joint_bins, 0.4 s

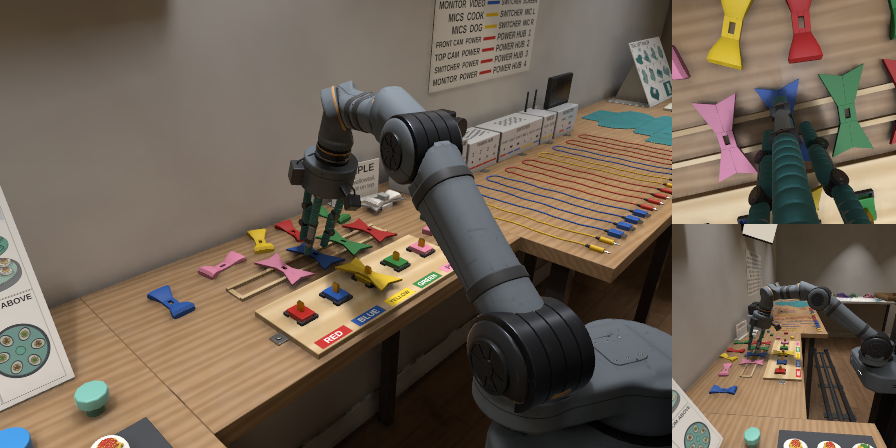R joints -62 81 47 50 -17 79 -74, 664 -13 900, 29 0 -96, 50 -85 15, 37. Torso joints 632. Base. Camera -52 613 1383, 65 -63 -43, -69 -72 0

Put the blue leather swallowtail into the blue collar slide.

124 132 132 130 131 120 131 44 128 128 128 128
